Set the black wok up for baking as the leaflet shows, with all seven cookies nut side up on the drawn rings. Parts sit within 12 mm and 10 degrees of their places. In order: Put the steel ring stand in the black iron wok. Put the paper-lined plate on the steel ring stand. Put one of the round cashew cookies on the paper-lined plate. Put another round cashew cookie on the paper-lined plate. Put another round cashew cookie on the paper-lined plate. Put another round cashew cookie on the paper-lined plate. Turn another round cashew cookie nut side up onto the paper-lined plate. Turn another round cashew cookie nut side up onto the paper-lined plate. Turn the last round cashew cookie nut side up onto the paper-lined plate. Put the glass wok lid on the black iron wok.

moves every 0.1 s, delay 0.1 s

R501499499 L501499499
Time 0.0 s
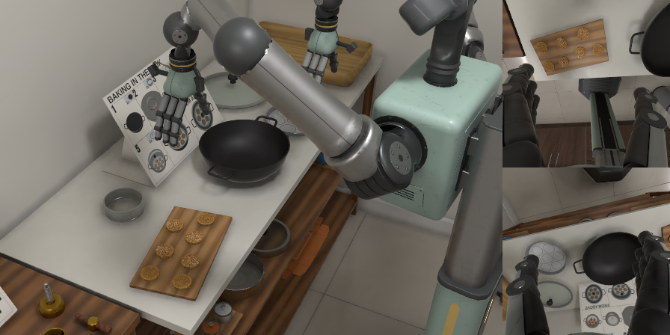C536 R549705637500600500444500417126t500425645i523574647m500574647r477574647e622620656 L463697566500600501557499582126t500576645i523426647m500426647r477426647e497617498

B502497501
B506488504
B511476508
B517464511
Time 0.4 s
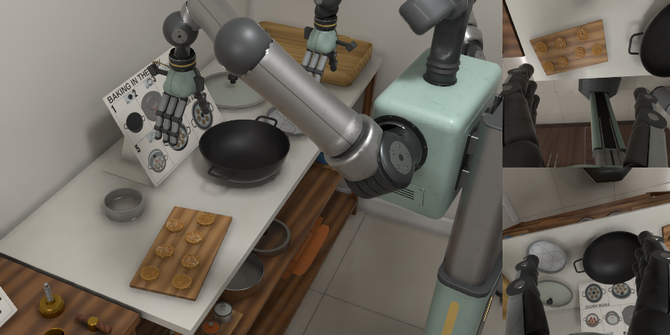C536 R548705638500600501445501417126t500425645i523574647m500574647r477574647e621620658 L463697567500600501556499583126t500576645i523426647m500426647r477426647e497617500

B522456514
B525449516
B527445518
B527444518
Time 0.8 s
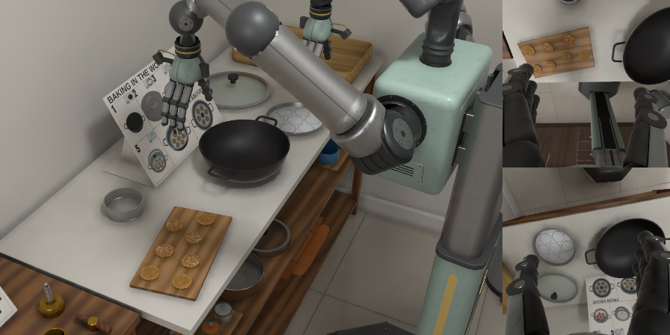C536 R547705660500600500448500414126t500425645i523574647m500574647r477574647e619620679 L465698585500600500552499585126t500576645i523426647m500426647r477426647e501617516

B527445518
B526448517
B523454515
B518462512
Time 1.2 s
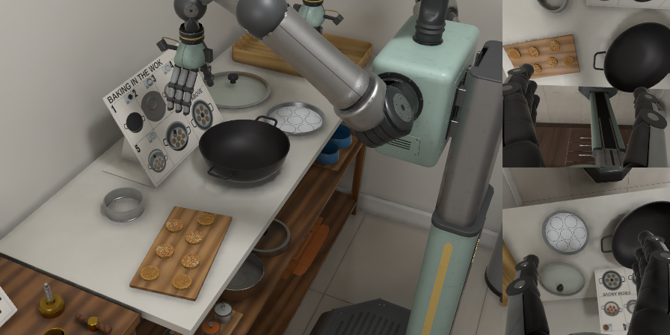C536 R544705682499600500453500412126t500425645i523574647m500574647r477574647e614620705 L465697603500600500548500588126t500576645i523426647m500426647r477426647e506617535

B513473509
B507485505
hold
hold
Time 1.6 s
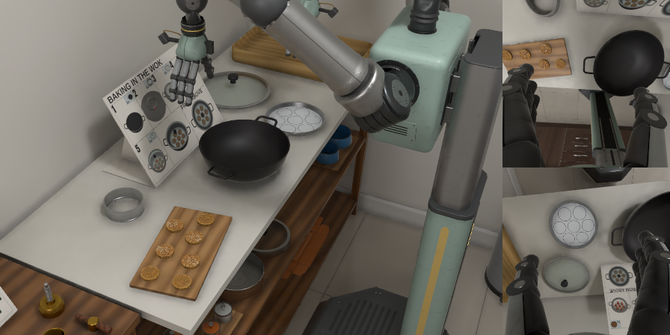C536 R542705692500600500455500411126t500425645i523574647m500574647r477574647e612619719 L465697611500600500546500589126t500576645i523426647m500426647r477426647e508617546

hold
hold
hold
hold
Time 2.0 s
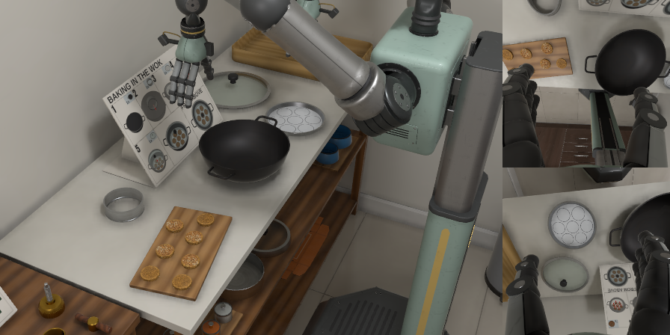C536 R542705690500600500455500411126t500425645i523574647m500574647r477574647e612620719 L465697609500600501546499589126t500576645i523426647m500426647r477426647e508617546

hold
hold
hold
hold
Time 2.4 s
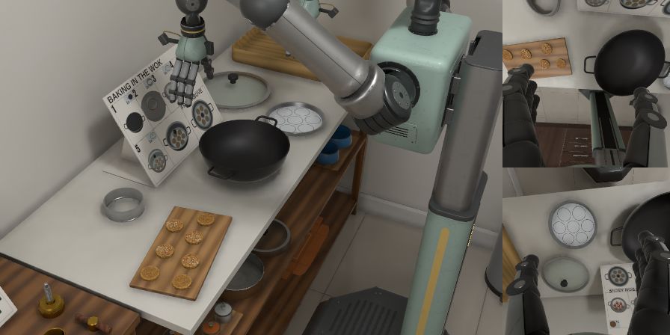C536 R542705691500600500455500411126t500425645i523574647m500574647r477574647e612620719 L465697610500600501546499589126t500576645i523426647m500426647r477426647e508617546

R503509507498493501500t500503500i500497500m500497500r500497500 L493508497500500501500
R506521515497485503500t500506500i500494500m500494500r500494500 L484518494
R508531523495479504500t500509500i500491500m500491500r500491500 L476526492501500502500
R509537527494474505500t500510500i500490500m500490500r500490500 L470531490502500503500
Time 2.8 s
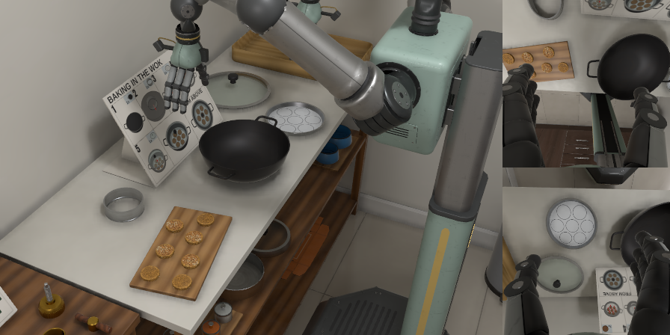C536 R543711695497600497469496405122t500429645i523569647m500569647r477569647e614623722 L461703608499600501546500589126t500576645i523426647m500426647r477426647e506619546

R510540529494472505500t500503501i500499500m500499500r500499500e519538525 L468534487502500503500
R510539528494472505500t500513503i500494502m500494502r500494502e517543524 L468534487502499504500e482527497
R511539529494472505500t500498499i500499499m500499499r500499499e515543520 L468534487e481530497
R511539529495472505500t500501498i500497499m500497499r500497499e512541516 L468535486501500503500e481533498
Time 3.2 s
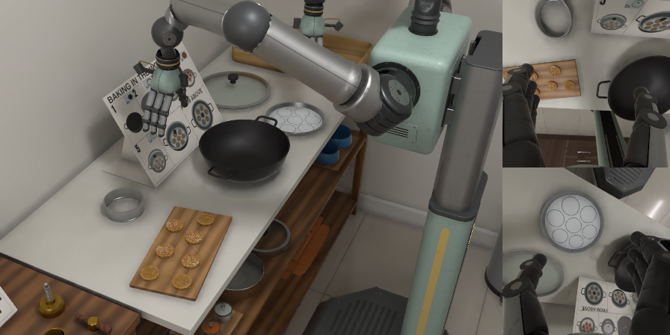C536 R547729708494599485510486402107t500438647i523562648m500562648r477562648e623640733 L446718604495600503545499589126t500576645i523426647m500426647r477426647e499628545

R510540530495471506500t500499498i500499499m500499499r500499499e508537512 L467535487502500504500e484532499
R509540529495473505500t500506500i500498500m500498500r500498500e503529508 L468534487502500504500e485533500
R509541525495476505500t500519501i500490501m500490501r500490501e497525506 L468533487502500504500e486531505
R507541519496480504500t500501500i500499500m500499500r500499500e493523505 L468534487501499503500e488532506
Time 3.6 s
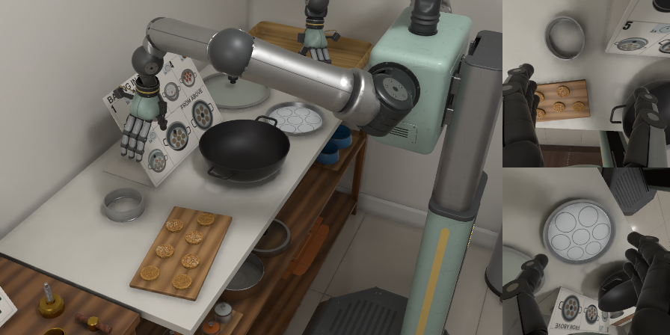C536 R551746721495597474549480415103t500439646i523560647m500560647r477560647e627655738 L431733598491599505545500589126t500576645i523426647m500426647r477426647e492642544

R505535512498487503500t500496499i500502500m500502500r500502500e492520504 L467535487501499504500e489534509
R502525504i500505499m500505499r500505499e494514502 L469535488502500504500
R501513500t500495499e496508501 L474537489502500503500
R501503499501500500500e497505501 L480539491
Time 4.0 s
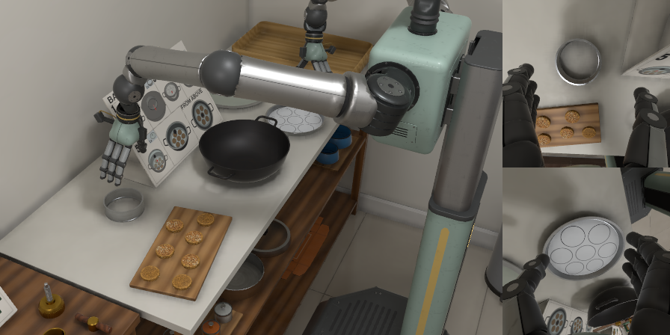C536 R553761726497595470563479425102t500439645i523559647m500559647r477559647e626664740 L417749594486599507545500589126t500576645i523426647m500426647r477426647e487655546

Re496501500 L489533495501500502500
L497525498
L501512499
hold
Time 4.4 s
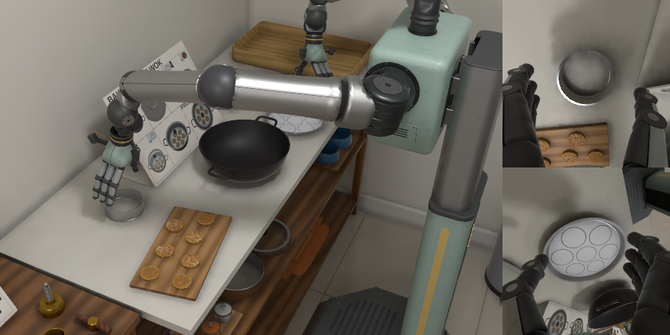C536 R553761726497596471563479425103t500439645i523560646m500560646r477560646e626665740 L412762592485599508545500589126t500576645i523426647m500426647r477426647e486665549

hold
L501499499
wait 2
R501499498
L502499499
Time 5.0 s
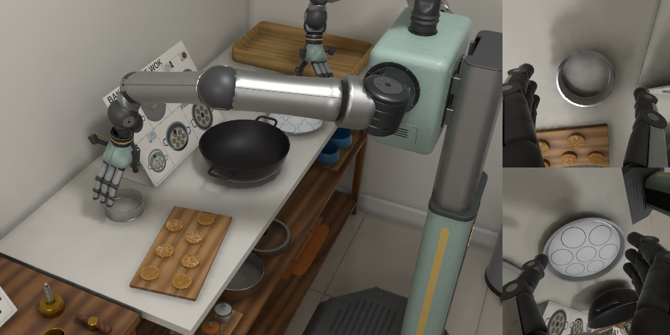C536 R553761726497596471563479425104t500439645i523560646m500560646r477560646e625665740 L412762592484598508545500589126t500576645i523426647m500426647r477426647e486666549

hold
hold
hold
L502509498
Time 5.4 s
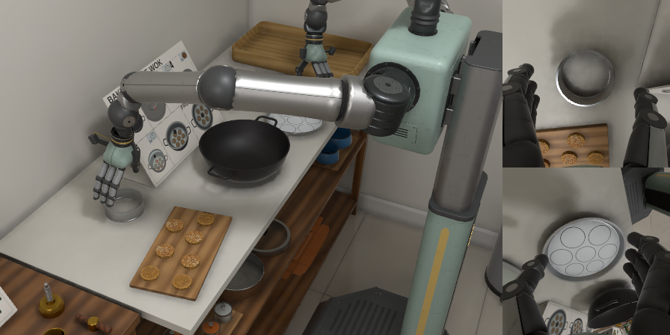C536 R553761725497596471563479425104t500439645i523560646m500560646r477560646e626665740 L412762592484598508545500589126t500576645i523426647m500426647r477426647e486666549

L502519498
L502526498
L501526499
R501499499 L501523498
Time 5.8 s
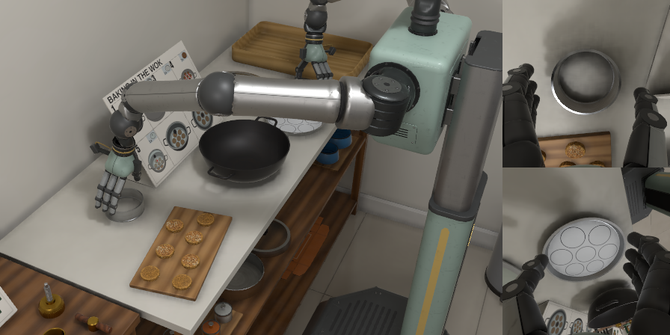C536 R553761725497596471563479425104t500439645i523560646m500560646r477560646e626665740 L413771592485598508545500589126t500576645i523426647m500426647r477426647e485670550

L502518498
L502509499
hold
L501499499
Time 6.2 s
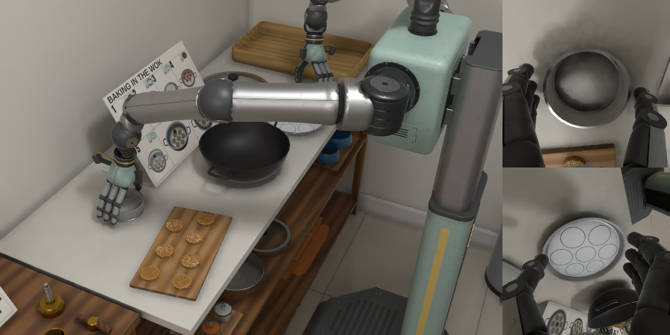C536 R553761725497596471563479425104t500439645i523560646m500560646r477560646e626665740 L413777591484598508545500589126t500576645i523426647m500426647r477426647e485675551

hold
Lt500498500i500502500m500502500r500502500
Lt500495500i500505500m500505500r500505500
L501499499t500492500i500508500m500508500r500508500
Lt500490500i500510500m500510500r500510500
Lt500490500i500511500m500511500r500511500
Lt500491500i500511500m500511500r500511500
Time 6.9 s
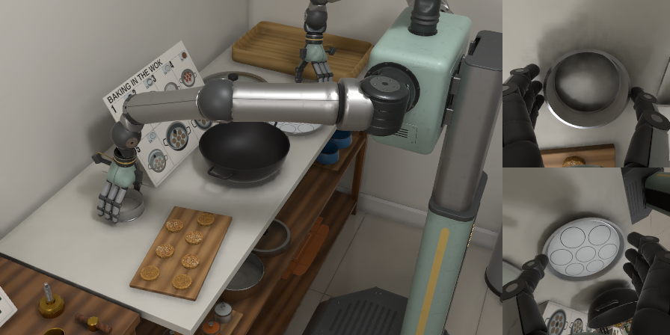C536 R553761725497596471563479425104t500439645i523560646m500560646r477560646e626665740 L413777591484598508545500589116t500568645i523434647m500434647r477434647e485675551

Li500510500m500510500r500510500
Lt500499501i500499500m500501500r500499500
Lt500492503i500500501m500504501r500500501
Lt500485504i500502502m500506502r500502502
